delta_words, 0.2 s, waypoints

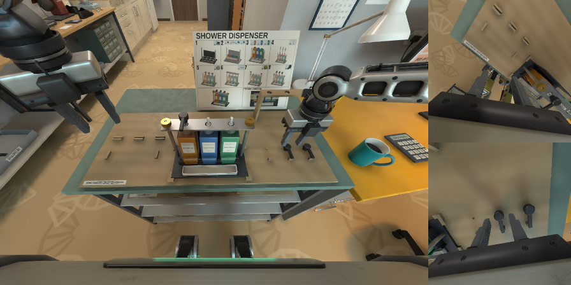R 261 378 298, 0 100 0, 100 0 2, 40. L -245 213 223, 0 100 0, 87 0 49, 50. Base. Head 0 52. Camera 435, 0 79 62, 100 0 0

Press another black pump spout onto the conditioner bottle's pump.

R up 1 tipaway 0 L right 0 B500500500 E501500
